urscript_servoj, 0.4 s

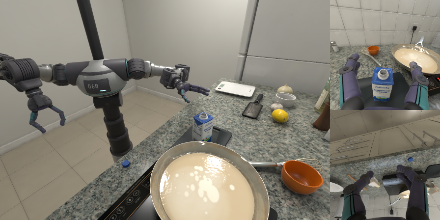R joints 121 28 73 89 -69 -71 -70, 402 -65 185, 27 21 -94, -61 79 0, 39, tips 0 -25 96, 8 25 97, -8 25 97. L joints 138 107 51 136 12 67 -20, 339 407 204, 85 50 -15, 50 -87 -2, 83, tips 0 48 96, 8 -47 97, -8 -47 97. Torso joints 353. Camera 824 246 463, -85 7 -53, 12 99 -5
servoj([2.1199, 0.4834, 1.2776, 1.5466, -1.2082, -1.2336, -1.2216]) # right
rq_move(137) # right
set_thumb([0.000, -0.025, 0.096]) # right
set_index([0.008, 0.025, 0.097]) # right
set_middle([-0.008, 0.025, 0.097]) # right
servoj([2.4072, 1.8613, 0.8872, 2.3810, 0.2171, 1.1773, -0.3521]) # left
rq_move(0) # left
set_thumb([0.000, 0.048, 0.096]) # left
set_index([0.008, -0.047, 0.097]) # left
set_middle([-0.008, -0.047, 0.097]) # left
set_torso([0.353])

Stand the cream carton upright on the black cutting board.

halt
